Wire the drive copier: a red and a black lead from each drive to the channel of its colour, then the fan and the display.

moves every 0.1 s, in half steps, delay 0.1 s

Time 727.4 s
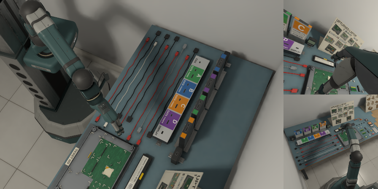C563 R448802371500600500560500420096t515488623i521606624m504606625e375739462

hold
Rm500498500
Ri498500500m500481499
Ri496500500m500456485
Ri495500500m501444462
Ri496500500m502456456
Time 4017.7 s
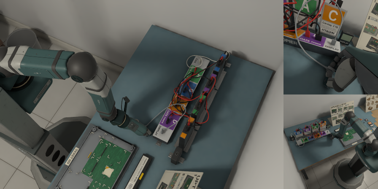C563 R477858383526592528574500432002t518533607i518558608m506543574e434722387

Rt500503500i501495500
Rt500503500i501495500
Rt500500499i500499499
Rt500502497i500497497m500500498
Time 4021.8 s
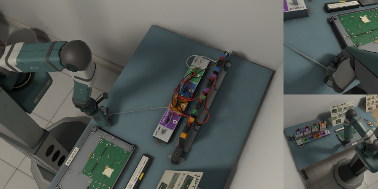C563 R435855400523581554519551416000t518535606i519554608m506545563e432713391

R535506486490486480500
R527506489491490484500
R515504494496494491500
R506502498
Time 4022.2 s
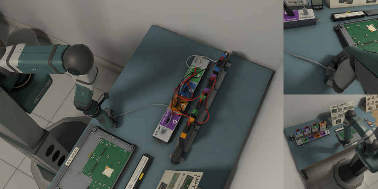C563 R441856397528581551531543415000t518535606i519554608m506545563e433716390

hold
hold
R500500500t501505498i501495497
R500498500t500502499i500498499
R502496499500500500500t500499500i500501500
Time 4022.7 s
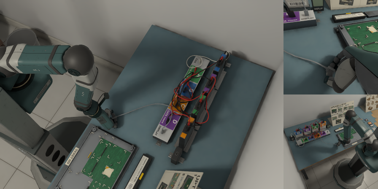C563 R441856397528581551531543415000t518535606i519554608m506545563e433716390

Rt500496500i500503500
Rt500494500i499505500
Rt499489501i498513499m500499505
Rt500495500i499510499m500498507
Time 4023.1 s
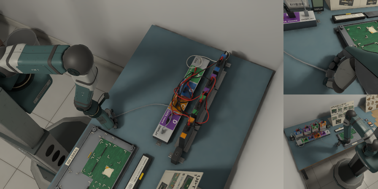C563 R442855397528581551531543415008t517529606i518559608m506544563e433715390

Ri499508500m500498508
Rt500502500i499505501m500500506
Ri499505501m500501505
Ri499505502
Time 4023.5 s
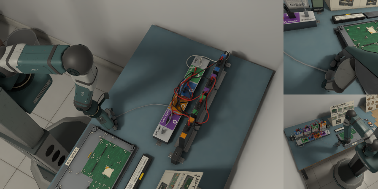C563 R442855397528582551531542415012t517527607i518565607m506543572e433715389

Ri499505502
R501498502t500499500i499506502
R503486500
R504470499
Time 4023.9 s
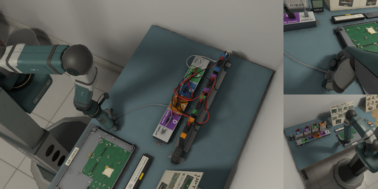C563 R442854396528582551531542415015t517527607i517570608m506544574e432714389

R504456495498492507500i500499500
R502452489492482513500i500497500
R502458486492474516500i500497499
R501466484492470519500
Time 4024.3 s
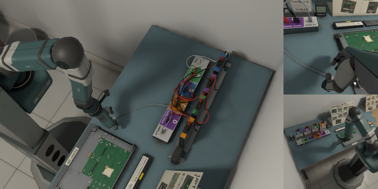C563 R442845394516585550537542417015t517526607i517569608m506544574e426701389

R499470486493468520500
R498468484493468520500
R495466484495466519500
R494464485497466520500
